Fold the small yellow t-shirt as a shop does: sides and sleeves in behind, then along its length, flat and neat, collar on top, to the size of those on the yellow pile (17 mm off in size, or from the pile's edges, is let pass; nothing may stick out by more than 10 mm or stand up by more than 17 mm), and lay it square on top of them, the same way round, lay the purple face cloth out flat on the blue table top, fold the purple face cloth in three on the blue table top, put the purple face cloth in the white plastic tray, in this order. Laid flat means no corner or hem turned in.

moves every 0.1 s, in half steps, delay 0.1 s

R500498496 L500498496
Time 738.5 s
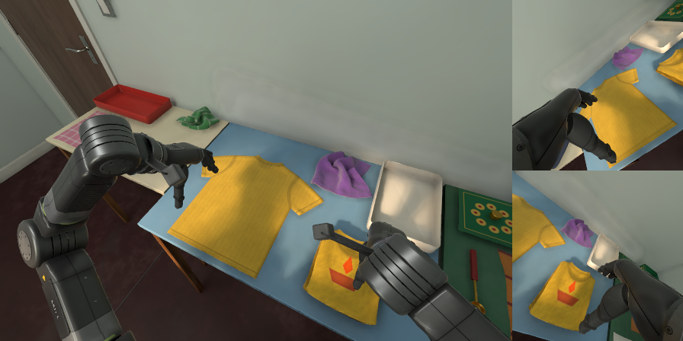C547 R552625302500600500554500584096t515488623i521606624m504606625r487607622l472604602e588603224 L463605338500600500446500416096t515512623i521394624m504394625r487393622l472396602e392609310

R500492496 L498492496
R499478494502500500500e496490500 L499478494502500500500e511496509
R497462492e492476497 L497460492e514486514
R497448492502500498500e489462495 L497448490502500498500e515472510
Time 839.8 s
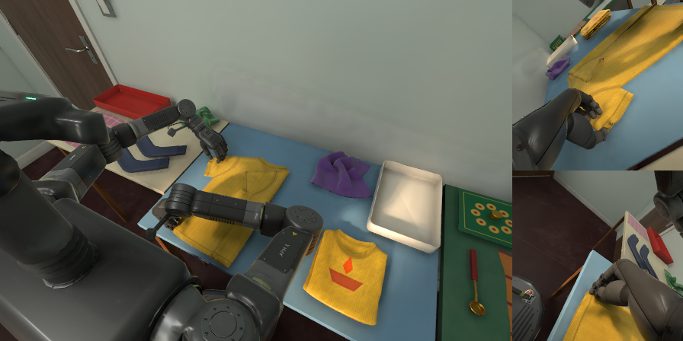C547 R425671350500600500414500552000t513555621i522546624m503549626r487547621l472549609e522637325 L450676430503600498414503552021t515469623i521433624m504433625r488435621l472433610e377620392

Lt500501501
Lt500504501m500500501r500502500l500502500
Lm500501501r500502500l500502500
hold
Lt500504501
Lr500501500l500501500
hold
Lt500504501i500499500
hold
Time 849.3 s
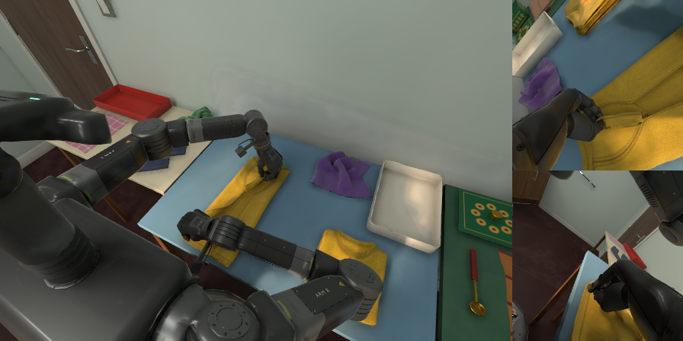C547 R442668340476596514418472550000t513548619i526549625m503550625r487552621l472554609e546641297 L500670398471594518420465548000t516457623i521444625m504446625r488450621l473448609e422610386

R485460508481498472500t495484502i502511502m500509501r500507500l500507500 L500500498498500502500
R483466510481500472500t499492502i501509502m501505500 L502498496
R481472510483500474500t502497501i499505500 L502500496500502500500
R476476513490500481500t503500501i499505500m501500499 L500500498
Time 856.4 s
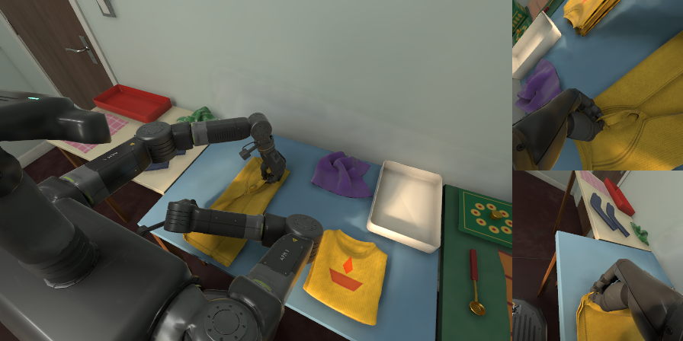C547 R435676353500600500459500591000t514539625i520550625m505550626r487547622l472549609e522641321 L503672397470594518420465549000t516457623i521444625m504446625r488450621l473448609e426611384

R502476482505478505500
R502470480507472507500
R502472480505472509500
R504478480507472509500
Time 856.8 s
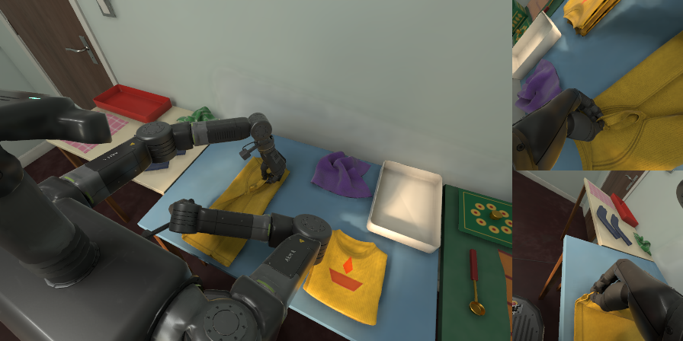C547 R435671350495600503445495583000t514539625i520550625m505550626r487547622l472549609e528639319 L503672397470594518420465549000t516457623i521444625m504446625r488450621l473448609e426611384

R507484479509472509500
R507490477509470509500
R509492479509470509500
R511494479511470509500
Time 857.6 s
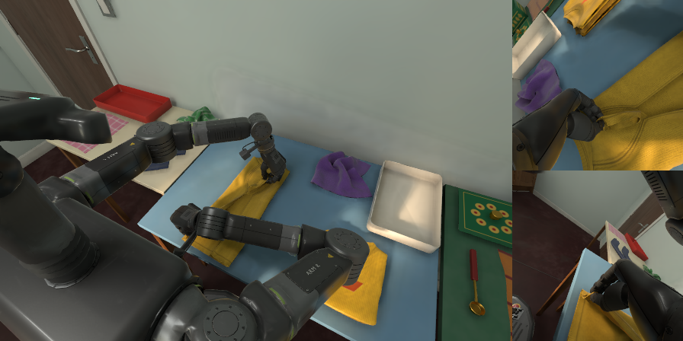C547 R439669342479597513420475555000t514539625i520549625m505550626r487547622l472549609e545635304 L503672397470594518420465549000t516457623i521444625m504446625r488450621l473448609e425611384

R522516480511488513500
R522522480509494513500
R520520484509498511500
R511514489505500509500
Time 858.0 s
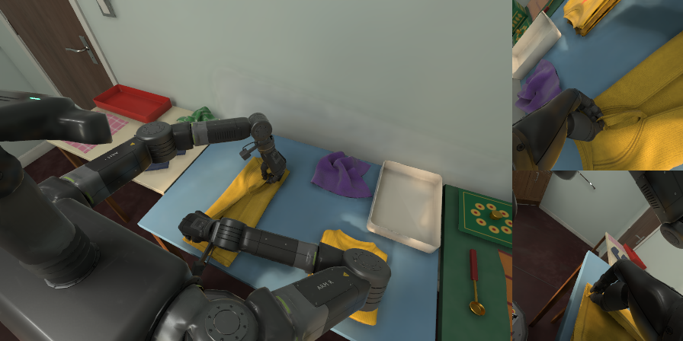C547 R444672339470593519420464548000t514539625i520549625m505550626r487547622l472549609e551636292 L503672397470594518420465549000t516457623i521444625m504446625r488450621l473448609e426611384

hold
hold
hold
hold
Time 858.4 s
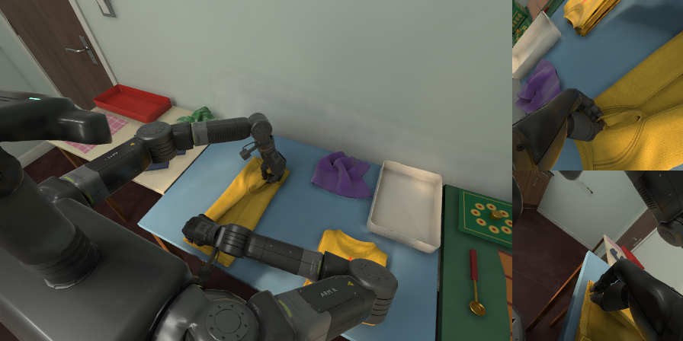C547 R444673338468593520421463548000t514539625i520549625m505550626r487547622l472549609e552637290 L503672397470594518420465549000t516457623i521444625m504446625r488450621l473448609e426611384

R498498500
R500498498
R502498496
R505500495
R507500495
R504500496
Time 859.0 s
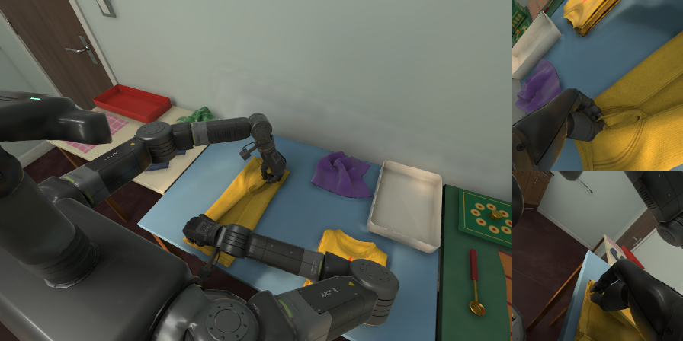C547 R445673338468593520421462548000t514539625i520549625m505550626r487547622l472549609e553636289 L503672397470594518420465549000t516457623i521444625m504446625r488450621l473448609e426611384

R502498498
hold
hold
hold
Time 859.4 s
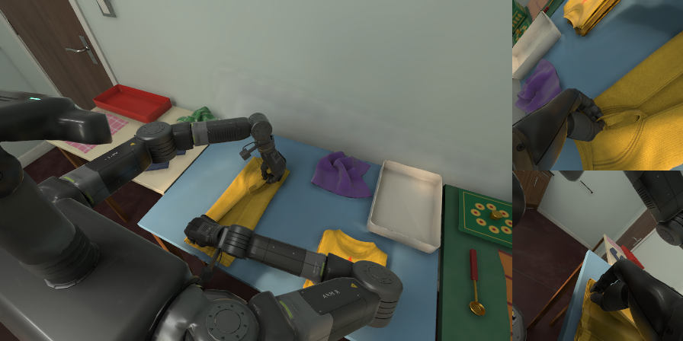C547 R446673338468593520421463548000t514539625i520549625m505550626r487547622l472549609e553636288 L503672397470594518420465549000t516457623i521444625m504446625r488450621l473448609e426611384

hold
R498498498t503518493i500491496m500495497r500501500l500502500 L498496498t501488495i500509497m500502499r500499500l500499500
R500496496t502508497i501500499m499502498r500507501l499506501 Lt500498499i500502499m500497500r500493501l500494500
R502496496t501496499i501510500m499511499r500513500l499512501 L500496498t500509501i500495500m500491500r500488500l499488500
R502496496t501491500i500512500m500513500r500511500l500512500 L500496498t499513502i500492501m500490501r500491499l500491500
R502496496t501489500i499512499m500511500r501508499 L500494496t499514502i500492501r500492500l500493500
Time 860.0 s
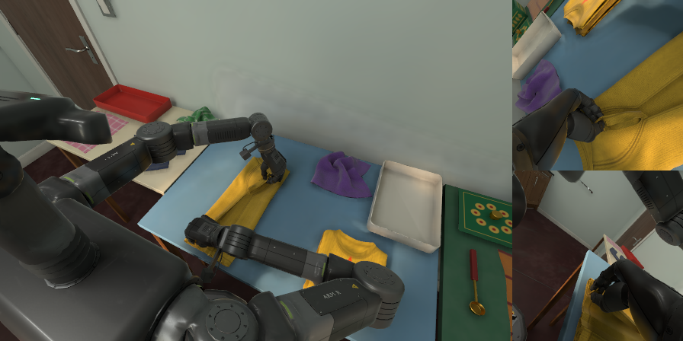C547 R447673337468593520421463548007t514536624i521557625m504559625r487558622l471559610e554635287 L504672397470594518420465549009t515464623i521440625m504439625r488440621l472438610e426611384

R505496495t501493501i500507500m500505500r500506500l501506499 L500494496t500507501i500496500l500495500
R505496495t500498500i500502500m500501500r500504500l501504500 L502494496
R505498495 L504494496
R509498491t500501500e511484491 L507494495
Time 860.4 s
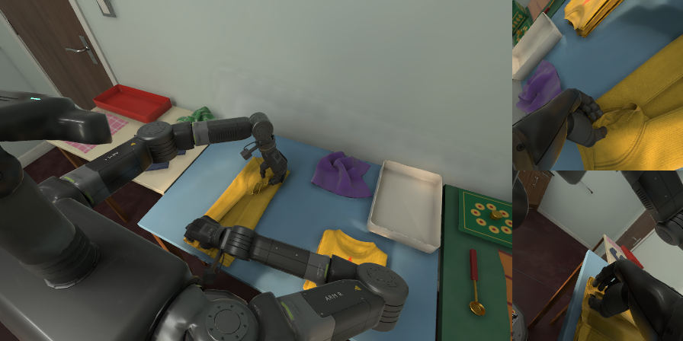C547 R448673336468593520421462548019t515530624i521564625m504564625r487564621l472566609e555634286 L504671396470594518420465549020t515471624i521436625m504436626r488436622l472433610e427611383

R515498490 L507492493
R518496488 L507486493
R518492486 L507482493
R516484488 L502478496
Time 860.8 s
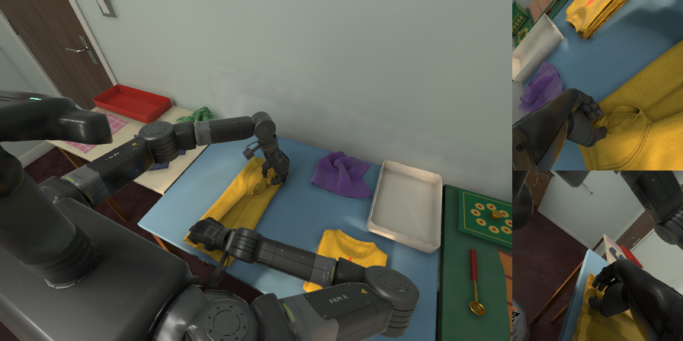C547 R452672334468593520421462548018t515530624i521563625m504564625r487564621l473566609e558630282 L506669395470594518420465549020t515471624i521436625m504436626r488436622l472433610e428610382

R511478489 L498478498
R507476495 L494480503
R504476496 L489484505
R500484498 L489488505
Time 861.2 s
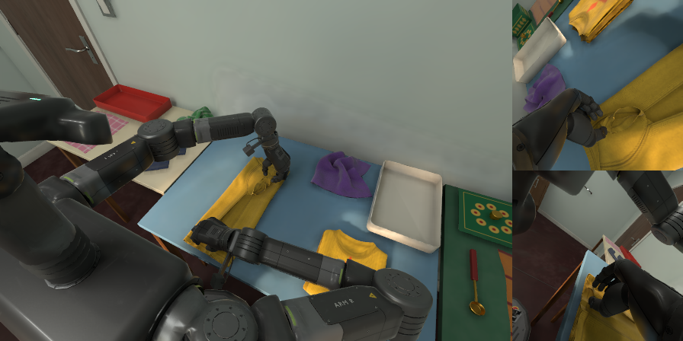C547 R454668333468593520421462548018t515530624i521563625m504564625r487564621l473566609e560626281 L506666395470594518420465549020t515471624i521436625m504436626r488436622l472433610e428608383

R498492498 Le498490504
hold
hold
hold
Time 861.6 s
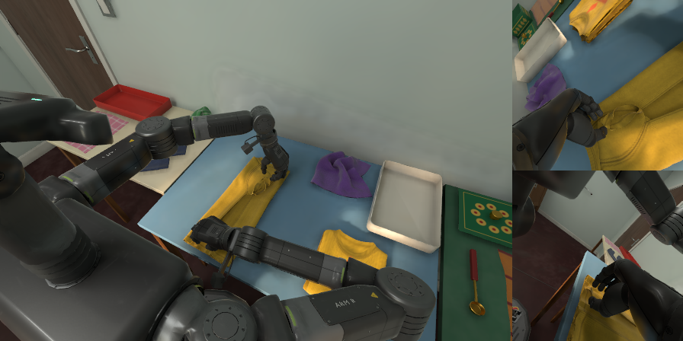C547 R454667333468593519421462548018t515530624i521563625m504564625r487564621l473566609e560625281 L505665396470594518420465549020t515471624i521436625m504436626r488436622l472433610e427607383

R480494512497500494500t500505500i500496500m500495500r500495500l500495500 L481496504496498496500t500494500i500504500m500506500r500505500l500506500
R465490522493500487500 L467496508493498491500
R454490529492500485500t500505500i500496500m500495500r500495500l500494500 L456496515493498487500i500504500m500506500r500505500l501506500
R456494529492500485500t500504500i500496500m500496500r500497500 L454496515493500487500t500496500i500505500m500504500r500504500l501504500
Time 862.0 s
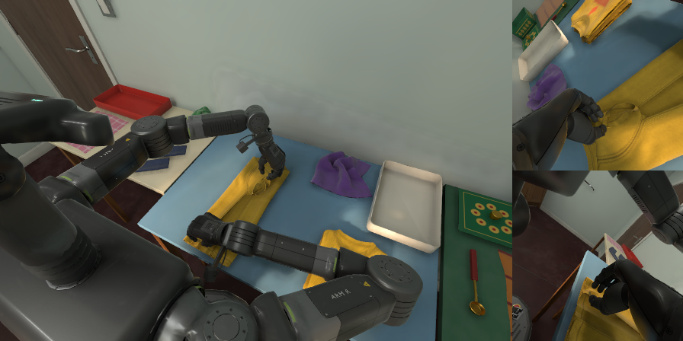C547 R449666336474595516418470549009t515535624i521560625m504559625r487559621l472561609e556627292 L501665397475596515418471549010t515465624i521440625m504441626r488440622l472439610e419608387

R461496528490500483500t500504499i500498500m500499500r500498500 L454498513493500487500t500499500i500501500m500501500
R463500526488500480500t500501500m500499500 L452504511491500487500t500492498i500504499m500503499
R467508522488500480500t500503499i500498499m500498499 L456512511491500487500t500498499i500501499m500501499
R472516519488500480500t501509497i500495498m500497498 L463520510491500487500t500493498i500504499m500503499
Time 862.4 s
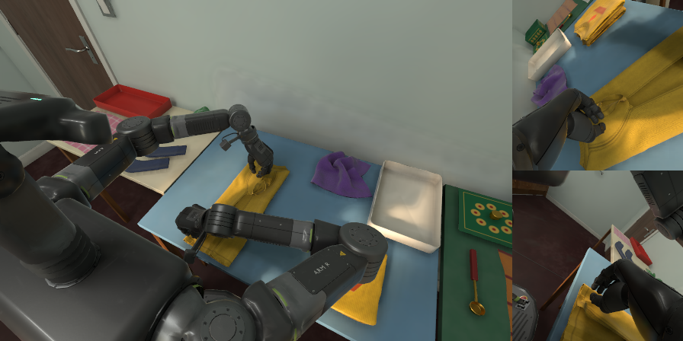C547 R442667341486599508416484551004t515538624i521557625m504557625r487557621l472559609e546625309 L492666400484598510416481550001t515460623i521443625m504444625r488443622l473441610e406612392

R483526510492500485500t500501500i500500501m500499500 L477532505t500503501i500500501m500499500
R494530503t500503499i500499500m500499500 L490536501t500499500i500499500m500501500
R500522498498500498500t501507498i500496499m500498500 L500526498t500504502i500499501m500498501
Rt500496501i500501500m500501500 L502510496500500500500t500502501
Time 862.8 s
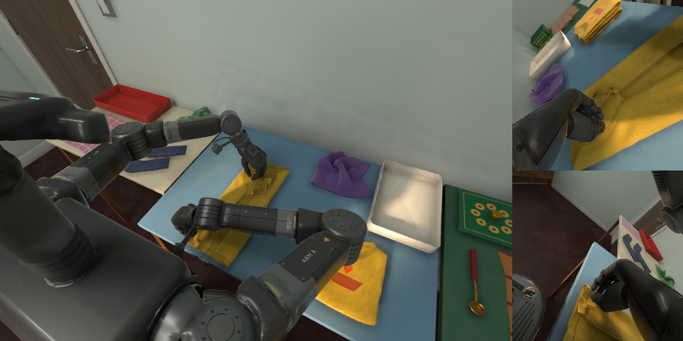C547 R441672343493600504415492552000t516543622i521555625m504554625r487557621l472559609e542626314 L489672401487599507415485551001t515460624i521443625m504445625r488443622l473441610e402617392

Ri500502501m500502501 Lm500499500
hold
hold
hold
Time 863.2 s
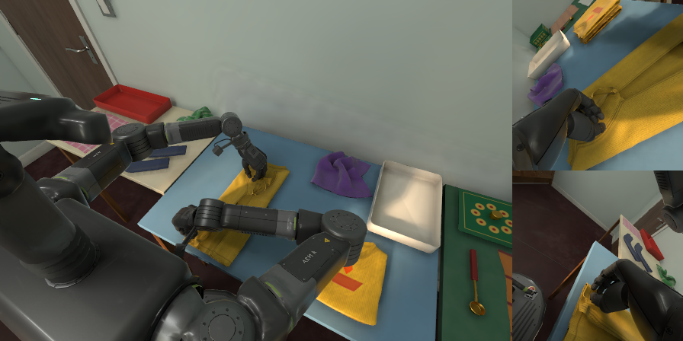C547 R441672343493600504415492551004t515538624i521557626m504556625r487557621l472559609e542626314 L489673401487599507415485551004t515462625i521443626m504444625r488443622l473441610e403617392

R505500495e504492496 L509498495e510492499
R511502491 L517498492
R513502489 L521498488
R513502489 L521500490
R511500491 L521500490500502500500
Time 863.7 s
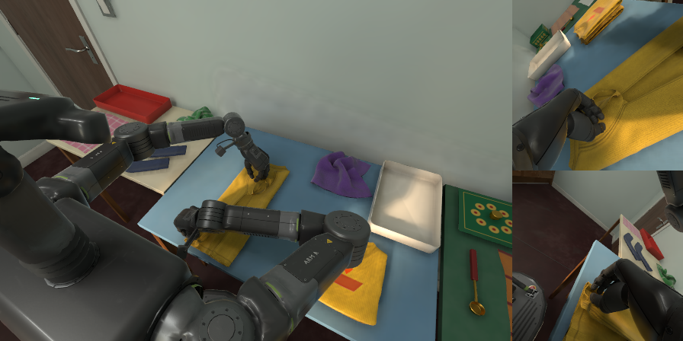C547 R443673341493600504415492551004t515538624i521557626m504556625r487557621l472559609e544625312 L493673399487599507415485551004t515462625i521443626m504444625r488443622l473441610e406616391

R511500491 L523498491
R511498489 L523498489
R511498489 L525498489
R511498489 L526498487
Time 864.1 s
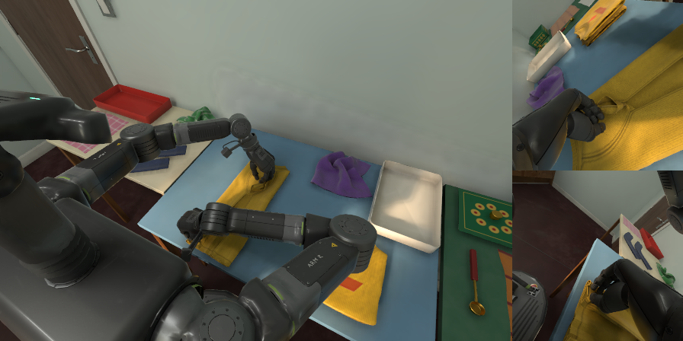C547 R445673340493600504415492552004t515538624i521557626m504556625r487557621l472559609e546625309 L498673398487599507416485552004t515462625i521444626m504444625r488443622l473441610e412616389

R511500491 L525498489
R511500491 L525498489
R511500491 L525498489
R511498491 L525498489
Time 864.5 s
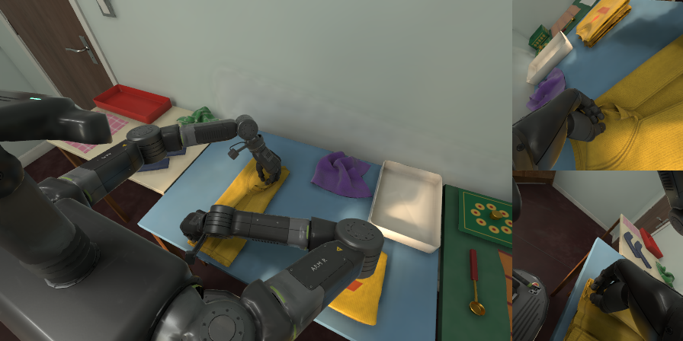C547 R448673338493600504415492551004t515538624i521557626m504556625r487557621l472559609e549625306 L503673396487599507416485552004t515462625i521444626m504444625r488443622l473441610e417617387

R509498491 L523498491
R509498491 L521498490
R509500491 L519498490
R511500491 L517498490
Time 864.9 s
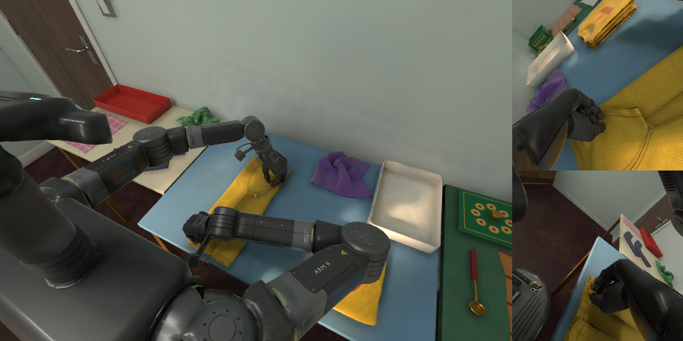C547 R450673336493600504415492551004t515538624i521557626m504556625r487557621l472559609e551624304 L508673394487599507416485552004t515462625i521444626m504444625r488443622l473441610e422617385

R509498491 L517498490
R509498491 L515498492
R507498491 L511498493
R507496493 L507496495
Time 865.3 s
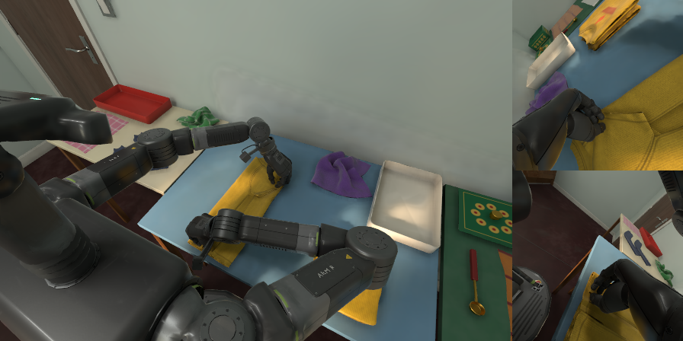C547 R452673335493600504415492551004t515538624i521557626m504556625r487557621l472559609e552623301 L512673392487599507416485552003t515462625i521444626m504444625r488443622l473441610e425616383

R509494495 L504492496
R509490495 L504486496
R509486495 L505480495
R508480497 L505474495
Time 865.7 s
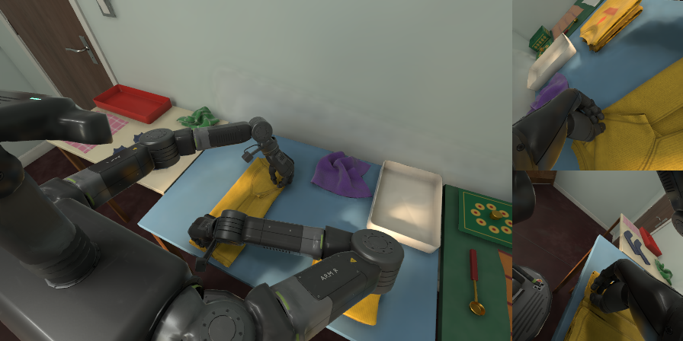C547 R454672334493600504415492551004t515538624i521557626m504556625r487557621l472559609e554622299 L513672392487599507416485552003t515462625i521444626m504444625r488443622l473441610e427615382

R510478499 L502470496e504478502
R510474499 L500466498
R508476499 L498468498
R504484498 L498478498
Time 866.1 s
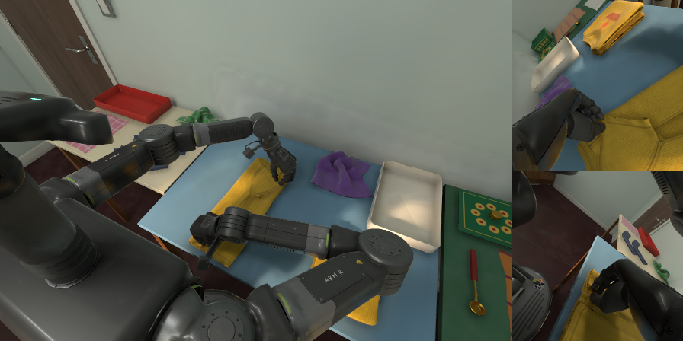C547 R457668334493600504415492551004t515538624i521557626m504556625r487557621l472559609e556618297 L514666391487599508416485552003t515462625i521444626m504444625r488443622l473441610e427611383

L498490498
hold
hold
hold
B496501499
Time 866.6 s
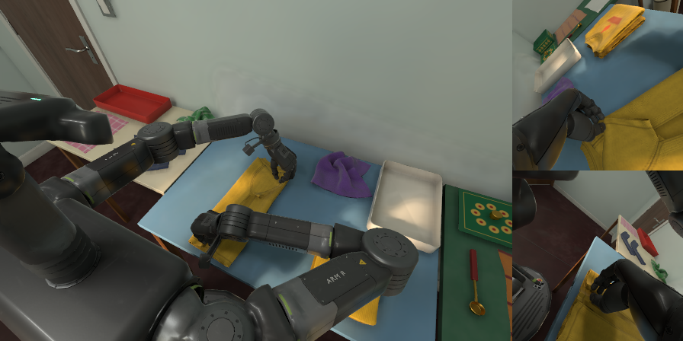C547 R457667334493600504415492551004t515538624i521557626m504556625r487557621l472559609e556617297 L514664391487599508416485552003t515462625i521444626m504444625r488443622l473441610e427611383

B484503495
R494496497502500498500 B469506490
B456509487
B449511485
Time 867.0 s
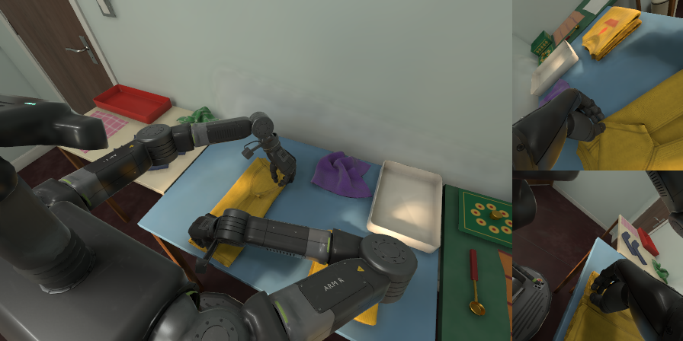C547 R453667327493600504416492553004t515538624i521557626m504556625r487557621l472559609e549617286 L512665383487599507417485553003t515462625i521444626m504444625r488443622l473441610e422611375

B450511485
B459509487
B473505492
R507502509 B489502497
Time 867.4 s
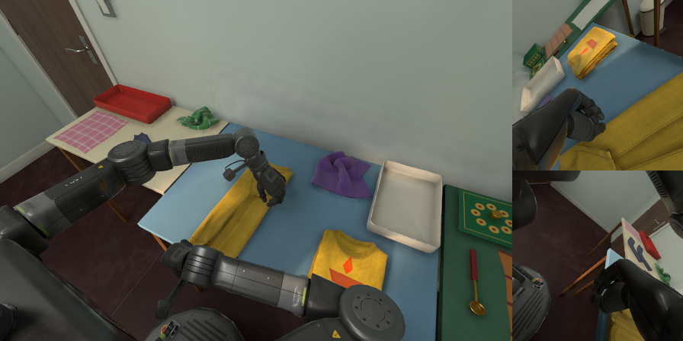C547 R441666309494600506418492556004t515538624i521557626m504556625r487557621l472559609e538617267 L501664363488599509419485556003t515462625i521444626m504444625r488443622l473441610e414611360

hold
hold
hold
R495496493500500500500
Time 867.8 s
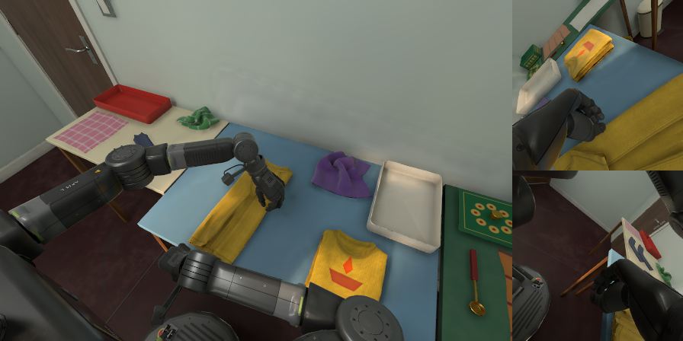C547 R442667310494600505418492557004t515538624i521557626m504556625r487557621l472559609e538617267 L502665363487599508419485557003t515462625i521444626m504444625r488443622l473441610e414611360

hold
R496498498
hold
hold
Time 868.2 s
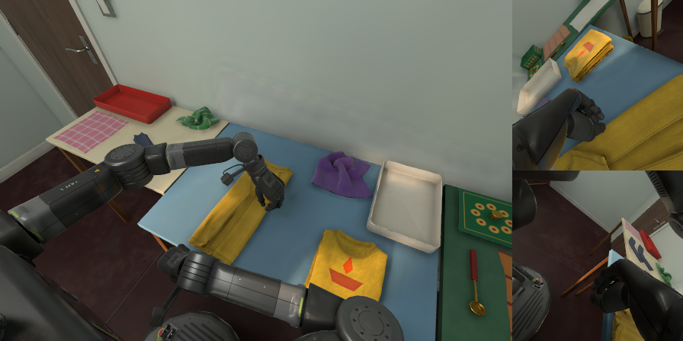C547 R441666309494600505418492557004t515538624i521557626m504556625r487557621l472559609e538617266 L501664363488599508419485557003t515462625i521444626m504444625r488443622l473441610e414611360

hold
hold
R517492512498508498500t500496501i500503500m500504500r500503500l500504500 L467488504498488496500t500503500i500497500m500497500r500497500l500497500
R535486526496516498500t500490501i500509500m500509500r500509500l500509500 L439478509497476492500t500509500i500492500m500491500r500492500l500491500
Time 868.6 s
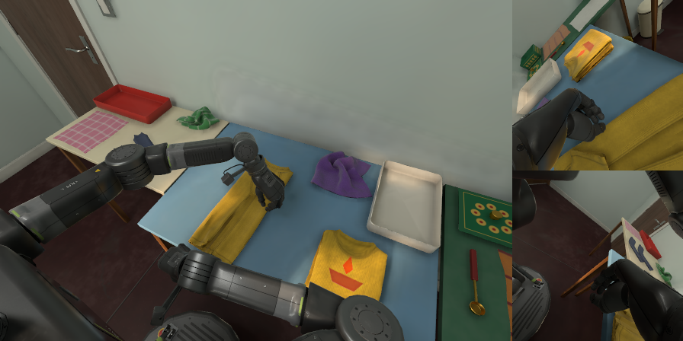C547 R441666309494600505418492557004t515538624i521557626m504556626r487557621l472559609e538617266 L501664362488599508419485556004t515462625i521444626m504444625r488443622l473441610e411611362

R544484533496520496500t500487500i500513500m500513500r500513500l500510500 L420474513497468492500t500513500i500487500m500487500r500488500l500491500
R540484533496520496500i500510500l500509500 L421476505497468492500t500511500r500490500l500492500
R543486529496520496500l500506500 L425480501497468492500l500494500
R541488527496520496500 L428482498495468489500e402490527
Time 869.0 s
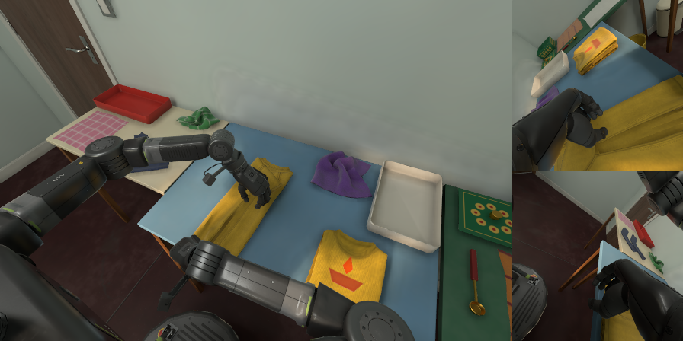C547 R450664316497600503426496568029t515525624i521569626m504569625r487570621l472570610e540613262 L487660364493600505408491538029t515475625i521431626m504431625r488431622l473431610e389611372

R539490525496520496500 L432486496495468491500
R536492522496520496500 L434490492497468492500
R534496520498522498500 L439494489497468494500
R532496518500526498500 L441498485497468494500
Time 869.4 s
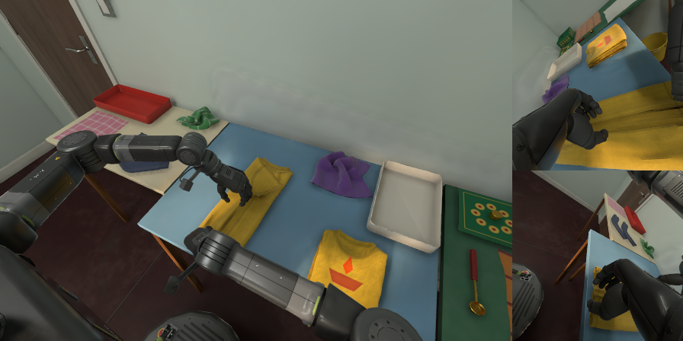C547 R458662321500600500437499577031t515524624i521570626m504570626r487571622l472572610e541611260 L474658363499600501401498517031t515476625i521430626m504430625r488430622l473428610e371609375

R531498514502528500500 L444500481498468496500
R531498512502530500500 L444502479500468498500
R531498512502530500500 L444502477500468498500
R531498512504530500500 L444504475500466498500
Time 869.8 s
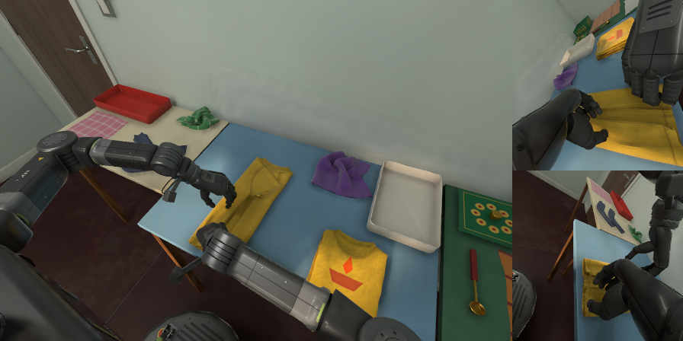C547 R465662324499600501453499588031t515524624i521570626m504570626r487571622l472572610e542612257 L463658360501600501400502494031t515476625i521430626m504430625r488430622l473428610e359609374

R529500511504530500500 L447508472500466498500
R525500509502530500500e503502494 L449508470500466498500e466506494
R521500507502530500500 L454510466500468498500
R516500504504530500500 L458510465500468498500
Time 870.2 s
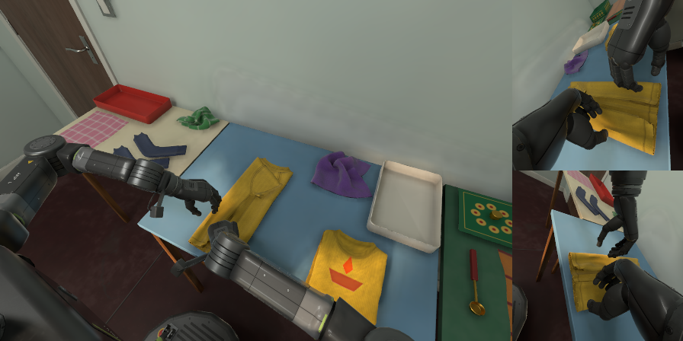C547 R471662326499600503473497596031t515524624i521570626m504570626r487571622l472572610e542613255 L452660354503600502404504471031t515476625i521430626m504430625r488430622l473428610e352611373

R508502499506528501500 L463516457500474496500
R503508492506526501500 L465518454503480494500
R494522483506522499500 L468528450503490494500
R489532477508518499500 L472532450503496494500
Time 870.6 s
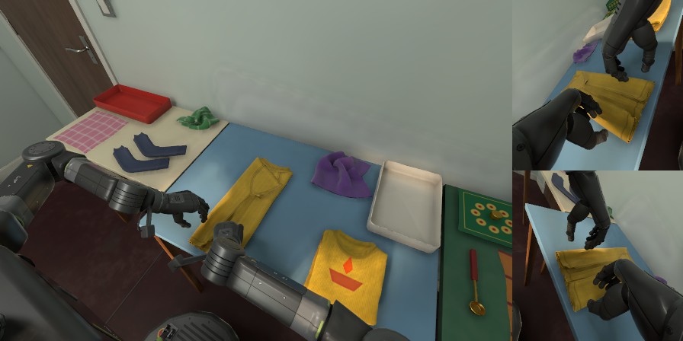C547 R472664326499600507492493599031t515524624i521570626m504570626r487571622l472572610e541618255 L445663346506600503411507456031t515476625i521430626m504430625r488430622l473428610e350617371

R488524480506512501500 L482524468502500496500
L492510485
hold
hold
